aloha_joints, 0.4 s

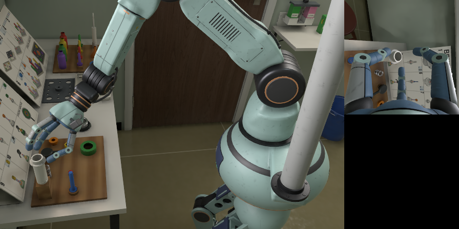R joints -6 41 108 107 44 -93, 555 229 195, 40 72 -57, 89 -17 42, 56, tips 0 -35 147, 31 18 147, -32 18 147. Torso joints 292. Base. Camera 142 754 835, 10 -77 -63, -97 -21 10
[-0.102, 0.724, 1.890, 1.866, 0.771, -1.625, 0.40, 0.000, -0.035, 0.147, 0.031, 0.018, 0.147, -0.032, 0.018, 0.147, 0.292, 0.000, 0.000, 0.000]

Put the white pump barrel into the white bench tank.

[-0.129, 0.761, 1.851, 1.895, 0.758, -1.632, 0.33, 0.000, -0.031, 0.146, 0.027, 0.016, 0.147, -0.028, 0.016, 0.147, 0.292, 0.000, 0.000, 0.000]
